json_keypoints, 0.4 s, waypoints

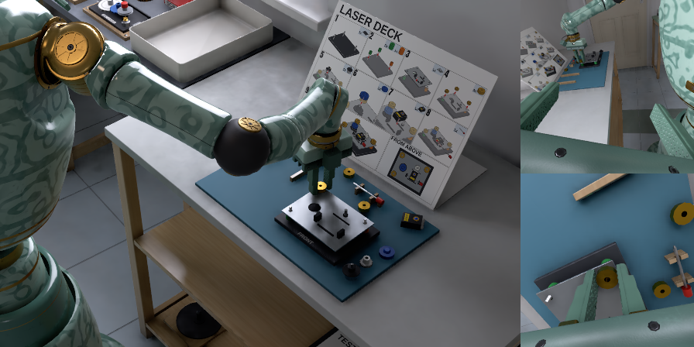R 287 -612 58, 0 0 -100, 74 -68 0, 24. L 391 43 256, -40 -89 -22, -80 45 -39, 110. Base. Camera -965 -903 1195, 72 24 -65, 32 -95 0
{"right": {"points": [287.6, -612.4, 178.4, 271.2, -597.5, 58.4, 303.4, -627.2, 58.4]}, "left": {"points": [438.9, 149.7, 282.1, 339.1, 71.9, 230.7, 443.5, 13.3, 281.5]}, "base": [0.0, 0.0, 0.000]}

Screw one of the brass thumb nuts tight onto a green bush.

{"right": {"points": [287.7, -612.8, 177.5, 258.4, -607.0, 57.6, 316.0, -618.8, 57.4]}, "left": {"points": [439.1, 149.4, 282.1, 339.4, 71.6, 230.7, 443.7, 13.0, 281.5]}}
